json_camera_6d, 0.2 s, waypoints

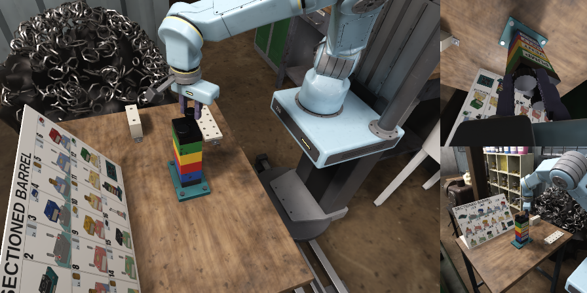R -83 -91 695, -7 69 72, 87 39 -29, 28. Base. Camera 667, 7 -69 -72
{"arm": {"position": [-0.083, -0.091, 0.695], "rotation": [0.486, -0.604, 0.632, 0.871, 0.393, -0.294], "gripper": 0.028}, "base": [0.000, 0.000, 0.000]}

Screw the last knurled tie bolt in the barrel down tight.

{"arm": {"position": [-0.078, -0.092, 0.697], "rotation": [0.833, -0.356, 0.423, 0.548, 0.628, -0.552], "gripper": 0.023}, "base": [0.000, 0.000, 0.000]}
